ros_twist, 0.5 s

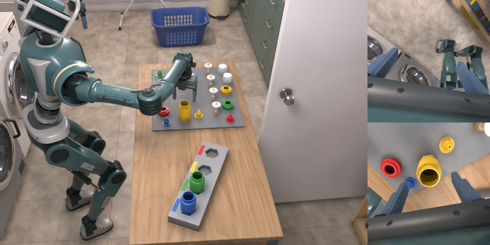R 487 -322 939, 0 -2 -100, 67 -74 1, 82. L 286 366 1077, 1 0 -100, 0 -100 0, 110. Base. Camera -242 -1437 2017, 40 62 -68, 84 -55 0

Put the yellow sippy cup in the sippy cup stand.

right_twist: {linear: {x: 0.002, y: -0.002, z: -0.079}, angular: {x: 0.00, y: 0.00, z: 0.00}}
right_gripper: {position: 0.082}
left_twist: {linear: {x: 0.000, y: 0.000, z: 0.000}, angular: {x: 0.00, y: 0.00, z: 0.00}}
left_gripper: {position: 0.110}
cmd_vel: {linear: {x: 0.000, y: 0.000}, angular: {z: 0.000}}
